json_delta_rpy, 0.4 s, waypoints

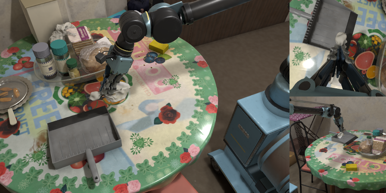R 396 841 166, -2 43 -90, 100 7 1, 2. Camera -241 959 832, 62 -26 -75, -39 -92 0

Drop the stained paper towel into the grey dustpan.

{"arm": {"position": {"x": -39.2, "y": 94.0, "z": -5.0}, "rotation": {"roll": 1.7, "pitch": 0.1, "yaw": 5.8}, "grip": 0.00}}
